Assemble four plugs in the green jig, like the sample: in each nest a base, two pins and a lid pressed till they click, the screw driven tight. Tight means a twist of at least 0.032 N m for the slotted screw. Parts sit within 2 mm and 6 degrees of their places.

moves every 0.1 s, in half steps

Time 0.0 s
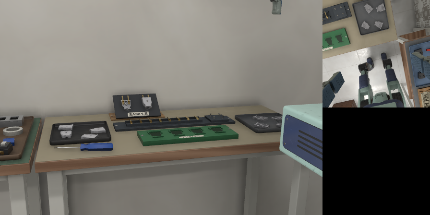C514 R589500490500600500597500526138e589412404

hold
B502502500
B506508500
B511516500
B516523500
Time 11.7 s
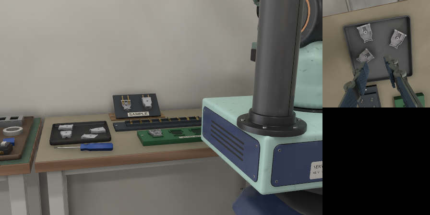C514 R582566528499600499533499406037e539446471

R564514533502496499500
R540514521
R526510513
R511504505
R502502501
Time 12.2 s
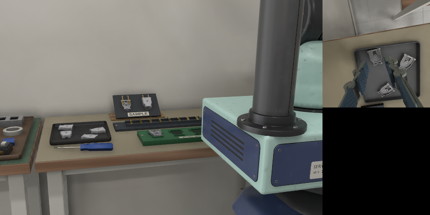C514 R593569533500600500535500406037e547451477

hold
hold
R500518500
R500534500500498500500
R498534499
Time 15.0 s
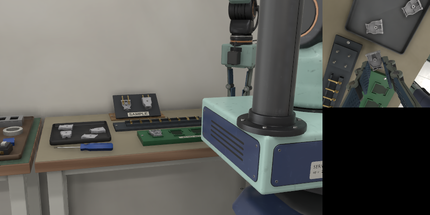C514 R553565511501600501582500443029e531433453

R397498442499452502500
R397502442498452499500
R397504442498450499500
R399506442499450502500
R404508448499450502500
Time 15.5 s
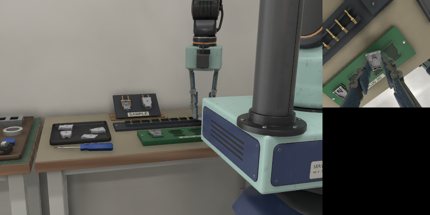C514 R526566495500600501599500486029e525427440

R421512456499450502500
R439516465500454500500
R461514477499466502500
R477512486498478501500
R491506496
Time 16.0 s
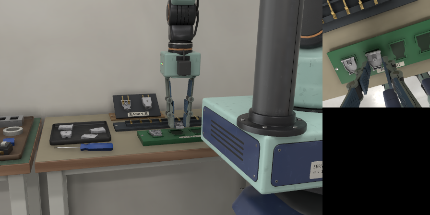C514 R511569487500600501598500522029e522428437

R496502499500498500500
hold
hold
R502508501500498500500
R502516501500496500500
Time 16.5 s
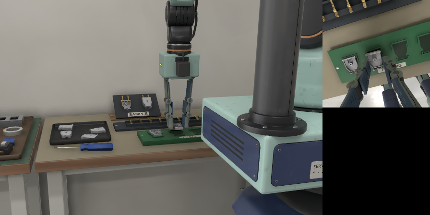C514 R510570486500600501597500524029e521428438

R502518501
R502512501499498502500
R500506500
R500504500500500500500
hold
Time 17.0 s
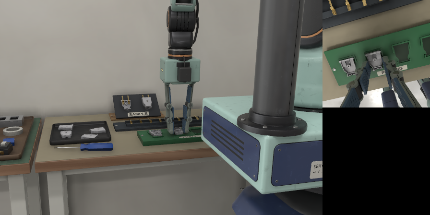C514 R511573487499600500597501525029e521430440

hold
hold
R500502500
R500504500500500500510
R500504500500500500508
hold
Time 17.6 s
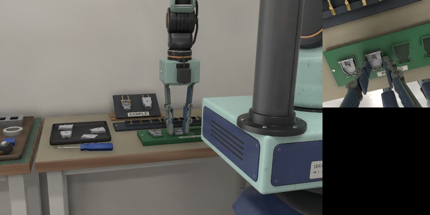C514 R511574487499600500597500525035e521430440

hold
hold
hold
R500496500e495500495
R500484500e500494485
R506472502
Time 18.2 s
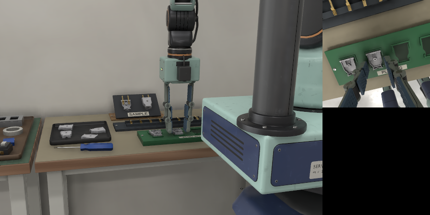C514 R511572487499600500597501525037e520429439

R536468512500504500500
R570470525500508500510
R597474534500514500500
R608480539500520500500
R614486538498524499500
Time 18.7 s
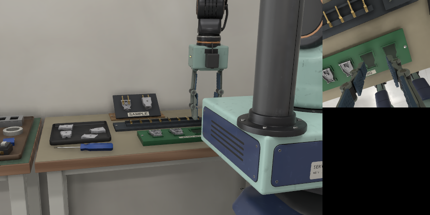C514 R533565494499600500599501513047e531425440

R617490541499526498500
R617494541501524498500e532508537
R617498541501524498500e530514541
R620502540501524498500e536518545
R617504541501524498500e539522548
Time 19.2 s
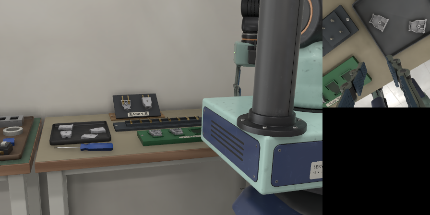C514 R565564505499600500599501490047e542427451

R613506540500524500500e539526550
R610510539500524500500
R593514531501524498500
R571516523501522498500
R545516516501516498500
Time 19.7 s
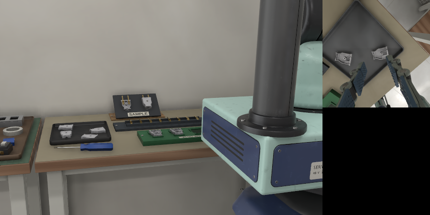C514 R590567514499600499595500469047e552435464

R527514509502512499500
R511506505
hold
hold
hold
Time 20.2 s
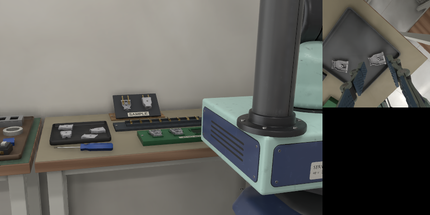C514 R592568515500600501594500465047e553437466

R498520499
R498536499498500499500
R498536499
R500526500
R500514500
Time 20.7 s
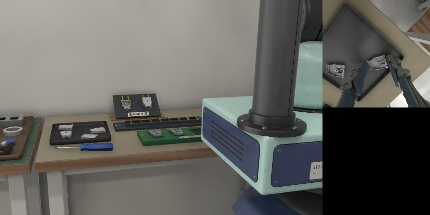C514 R592576515500600500594500465047e554441470

R500506500
hold
hold
R500500500500500500484
hold
hold
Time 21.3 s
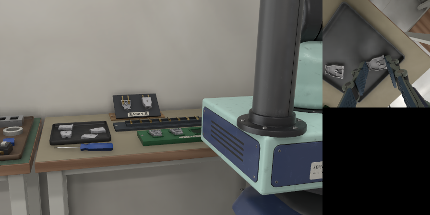C514 R592576515500600500594500465040e554441470

hold
hold
hold
R500484500
R494468498500498500500
R466462489500486500500
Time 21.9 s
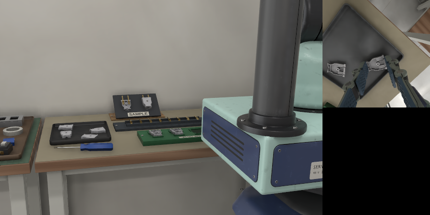C514 R591573515500600500594500466040e554439468

R433466478500468500500
R407472469500438500500
R393478466498412499500e471460447
R388484462498402499500e472466449
R384490461498400499500
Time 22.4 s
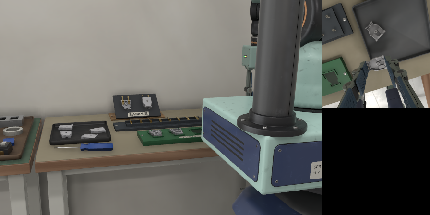C514 R567566507501600500596499527040e546428454

R384494461498400499500
R384498461498400501500
R386504462498400501500
R389508465500398500500
R409514470500400500500
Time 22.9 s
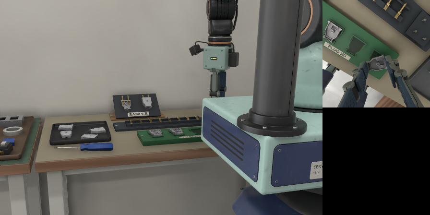C514 R536566496502600501534499594040e541424446

R428516475499404502500
R455516484499430502500e494506507
R475512491499456502500
R488508497499478502500
hold
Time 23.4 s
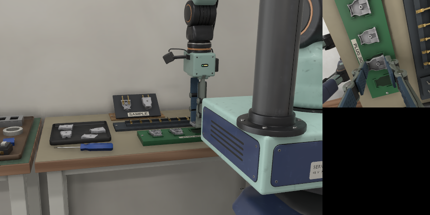C514 R525569492501600501476499597040e539425447

R500500500
hold
hold
R502510501501500498500
R504518501501498498500
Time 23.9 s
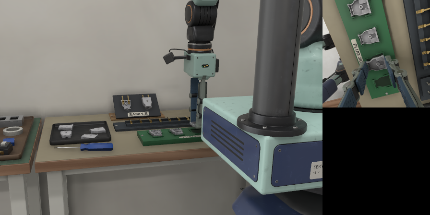C514 R525570492501600501476499597040e539426447

R502518501
R502512501
R500506500
R500504500
hold
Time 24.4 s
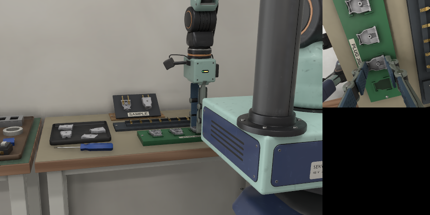C514 R525573492501600502475499597040e538427450

hold
hold
R500502500
R500504500500500500510
R500502500500500500508
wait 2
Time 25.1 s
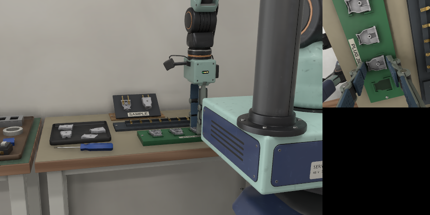C514 R525574492501600502475499597047e538428450

hold
hold
R500498500
R500486500
R503474503500502500500
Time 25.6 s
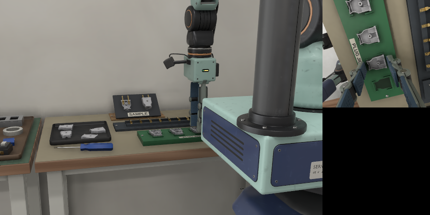C514 R525572492501600502476499597048e539427449

R519470513500514500500
R538472529500532500500
R551476540500564500500
R561482543498590499500
R564488546500604500500
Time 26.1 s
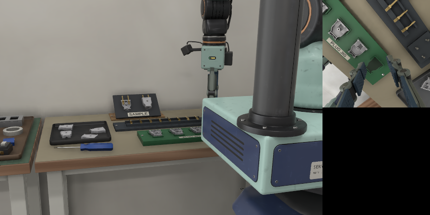C514 R537565501501600500530500595048e542425448

R566492548500604500500e492514521
R568494549500604500500e491518525
R568498549502604501500e492522529
R570500549502606501500
R568502549500604500500
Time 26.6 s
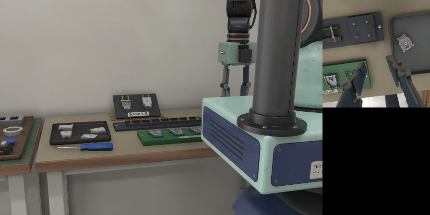C514 R556564514500600499596500527048e541430455

R566508547500604500500
R563512544502604499500
R552512537502604499500
R538514527502598499500e480538530
R526514519502574499500
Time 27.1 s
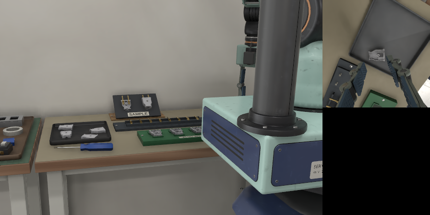C514 R570567524500600499579500439048e538440465

R513510512502546499500
R507504504500522500500
R502502501500506500500
hold
hold
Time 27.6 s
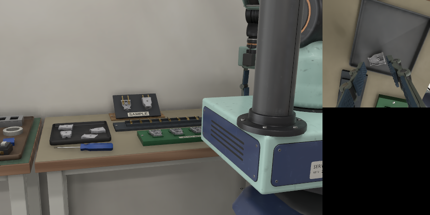C514 R571568525500600500569500428048e537443467

R501518496
R502536494
R501536496
R500524500
R500514500
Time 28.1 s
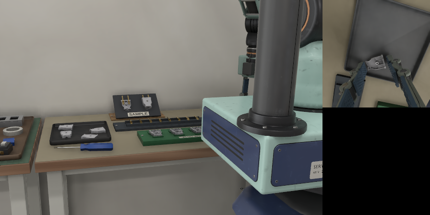C514 R571575525500600500569500428048e538446470

R500508500
hold
hold
R500498500500500500484
hold
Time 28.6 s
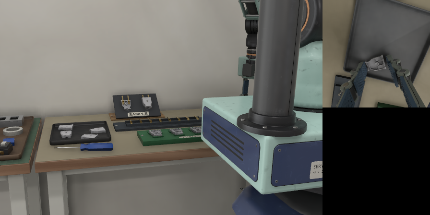C514 R571576525500600500569500428042e538446470

R500500500
hold
hold
hold
R500486500500500500490
R498470499500498500500
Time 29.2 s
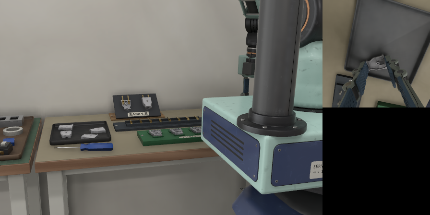C514 R571574525500600500569500428039e538446470

R489466489500486500500
R475472477500468500500
R463476467500438500500
R458480462498410499500e506460462
R456486462498398499500e509464465
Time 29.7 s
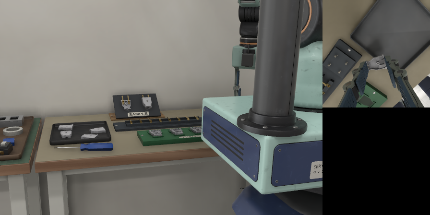C514 R563567517500600500597500475039e538436461

R453492459498396499500e513466466
R454494457498398499500e515470467
R454496457498396499500e516474469
R453500459498396499500e515476473
R453502459498396499500e514480477
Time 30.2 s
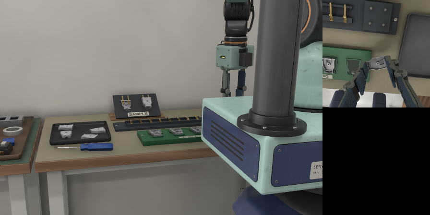C514 R550566506501600500575499566039e542428452

R453504459498398501500e513484481
R456506462498398501500
R463510467500396500500
R471512476500402500500
R481510485500426500500
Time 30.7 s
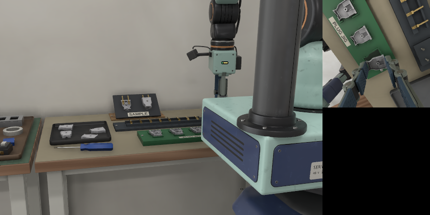C514 R540568497501600501491499600039e546425449

R490508491500452500500
R495504495499478502500
hold
hold
R502510501501500498500
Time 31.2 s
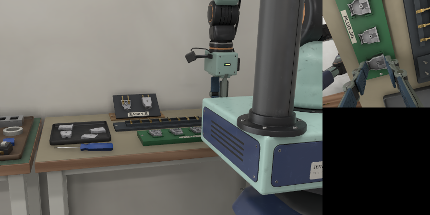C514 R539569496500600501476499597039e548425449

R504518501501498498500
R502518501
R502512501
hold
R500504500
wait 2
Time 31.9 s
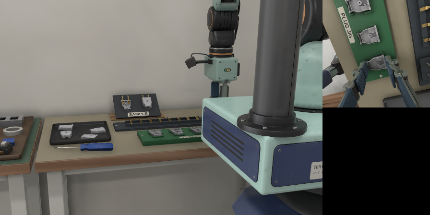C514 R540573496501600501475499597039e546427452

R500500500
R500498500
hold
R501500498
R498504499
R500504500
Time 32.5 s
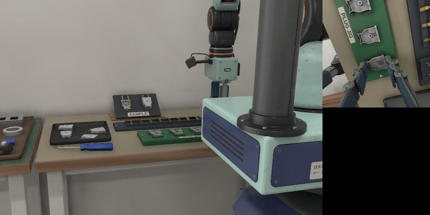C514 R540573496501600501476499597039e547427452

R500502500
hold
hold
R500504500
R500506500500500500510
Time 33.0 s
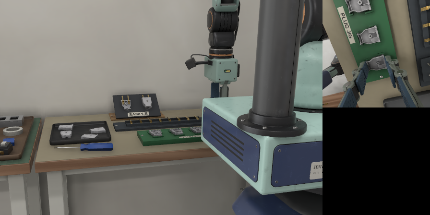C514 R540573496501600501475499597039e547427453

R500504500500500500508
R500502500
hold
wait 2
R500498500
R500486500
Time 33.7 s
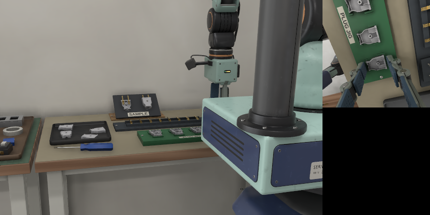C514 R540574496501600501475499597047e547427453

R499472504500502500500
R492470521499512502500
R483474539499528504464
R479484555498554506500
R475490564499578510500e480516520
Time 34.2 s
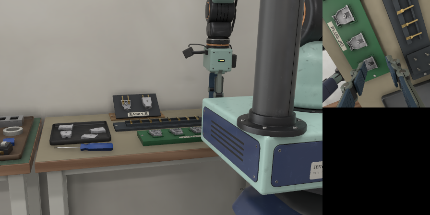C514 R537567503499600501497499600041e546427451

R474494568503590513500e476518521
R472498567505590514500
R472502565507590512500
R473506563510590511500
R476508552510590509500
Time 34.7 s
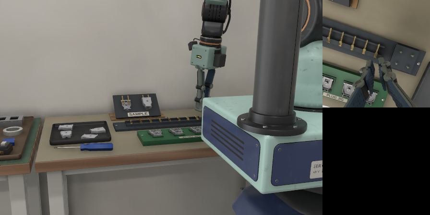C514 R529567521491599509573500568011e539432456

R482510539511586507500
R489510524511564505500
R494510513508540502500
R498504506504520501500
hold
